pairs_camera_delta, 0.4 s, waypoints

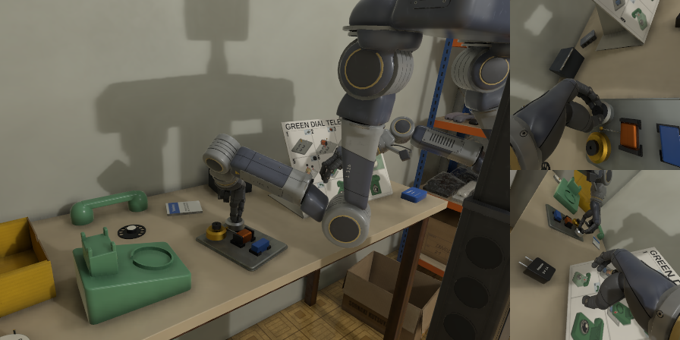R 246 33 1048, -39 82 43, -91 -25 -33, 63, tips 14 7 125, 24 85 125, 6 86 126, -9 40 66, -21 39 59. L -54 121 941, -6 94 34, -14 33 -93, 15, tips 15 -31 124, 24 -60 125, 6 -62 125, -10 -43 56, -22 -42 51. Base. Camera 489, 5 -94 -34

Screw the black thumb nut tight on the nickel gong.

R: position x=-1 y=+0 z=+0 rotation rx=+0.1 ry=+0.6 rz=+0.1 grip=+1 thumb thumb_x=+0 thumb_y=+0 thumb_z=+0 index index_x=+0 index_y=+1 index_z=+0 middle middle_x=+0 middle_y=+0 middle_z=+0 ring ring_x=+0 ring_y=+0 ring_z=+0 little little_x=+1 little_y=+1 little_z=+0 | L: position x=+0 y=+4 z=+3 rotation rx=-0.9 ry=+10.3 rz=+3.5 grip=-14 thumb thumb_x=+1 thumb_y=-32 thumb_z=-14 index index_x=-3 index_y=+13 index_z=-5 middle middle_x=-1 middle_y=+14 middle_z=-6 ring ring_x=-1 ring_y=+0 ring_z=+0 little little_x=+1 little_y=+1 little_z=+1 | base forward=+0 left=+0 turn_left=+0.0
